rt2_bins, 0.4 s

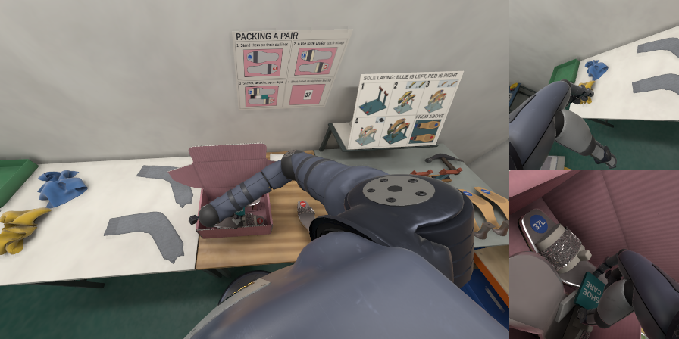R 411 -160 62, -26 -38 -89, 86 -50 -3, 39, tips 16 9 124, 15 81 125, 7 45 63, -10 42 56, -22 42 51. L 404 440 481, 0 0 -100, -100 0 0, 96, tips 15 12 123, 21 -106 124, 4 -106 125, -13 -107 122, -28 -104 102. Base. Head -34 53. Camera 112 -42 764, 50 -34 -80, -56 -83 0

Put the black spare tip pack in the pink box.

0 128 128 128 128 128 128 138 128 126 128 128 132 128 128 127 132 128 128 132 128 127 131 128 128 128 128 128 128 0 128 128 128 128 128 128 128 128 128 128 128 128 128 128 128 128 128 128 128 128
